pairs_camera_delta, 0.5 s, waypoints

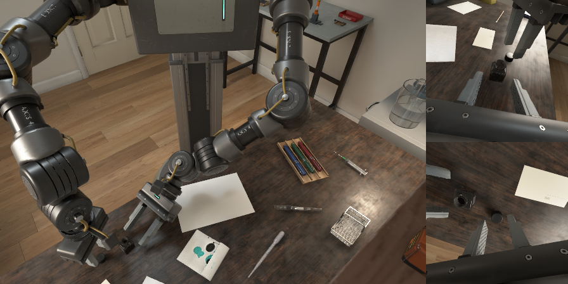R -276 264 680, 0 71 71, -22 69 -69, 36. L -195 233 728, -57 81 -14, -76 -46 46, 50. Base. Camera 707, 0 -71 -71

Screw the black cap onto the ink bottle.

R: position x=+0 y=+16 z=+16 rotation rx=-0.1 ry=+0.0 rz=+0.0 | L: position x=-14 y=+18 z=-4 rotation rx=-0.1 ry=+0.0 rz=-0.1 | base forward=+0 left=+0 turn_left=-0.1
